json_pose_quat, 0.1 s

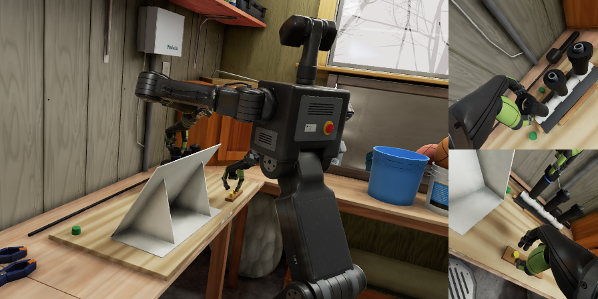R 309 25 72, 0 0 -100, 83 56 0, 25, tips 15 27 125, 24 67 125, 6 67 125, -10 40 66, -21 39 60. L 500 207 197, 0 0 -100, -95 -32 0, 45, tips 15 -16 124, 24 -76 126, 6 -77 125, -10 -43 56, -22 -41 51. Base. Camera -830 901 584, 79 -56 -24, -55 -83 12
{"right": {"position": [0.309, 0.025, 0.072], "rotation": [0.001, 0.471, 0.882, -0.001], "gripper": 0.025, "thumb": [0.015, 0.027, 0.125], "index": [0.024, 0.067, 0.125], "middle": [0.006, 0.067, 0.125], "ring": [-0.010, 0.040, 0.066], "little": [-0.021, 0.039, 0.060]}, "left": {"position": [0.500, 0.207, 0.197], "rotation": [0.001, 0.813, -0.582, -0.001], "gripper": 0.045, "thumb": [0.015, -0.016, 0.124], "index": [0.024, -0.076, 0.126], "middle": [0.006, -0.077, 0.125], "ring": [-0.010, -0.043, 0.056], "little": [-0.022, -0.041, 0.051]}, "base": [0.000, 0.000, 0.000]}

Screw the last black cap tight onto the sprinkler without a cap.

{"right": {"position": [0.309, 0.026, 0.072], "rotation": [0.000, 0.471, 0.882, -0.001], "index": [0.023, 0.067, 0.126]}, "left": {"position": [0.500, 0.206, 0.193], "rotation": [0.001, 0.813, -0.583, -0.001], "gripper": 0.030, "thumb": [0.016, -0.033, 0.121], "index": [0.023, -0.068, 0.124], "middle": [0.006, -0.067, 0.123], "ring": [-0.011, -0.043, 0.056], "little": [-0.021, -0.041, 0.051]}}
